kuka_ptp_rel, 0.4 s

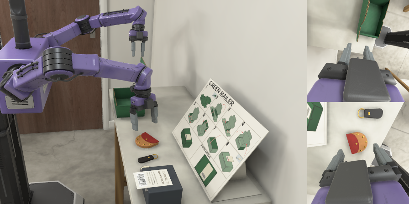R joints 136 39 35 94 -42 -83 119, 555 -301 974, 9 -15 -98, -86 -51 0, 92. L joints 113 40 84 70 -20 -114 -13, 580 185 1113, -2 -38 -93, -100 -8 5, 40. Torso joints 712. Base. Camera 383 -1321 1606, 17 87 -46, 98 -17 6

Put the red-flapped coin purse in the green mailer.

R: PTP_REL {A1 -3.15, A2 0.46, A3 -0.52, A4 0.52, A5 -4.11, A6 4.48, A7 -3.12}
L: PTP_REL {A1 0.00, A2 -0.06, A3 -0.01, A4 -0.07, A5 0.01, A6 -0.01, A7 -0.01}
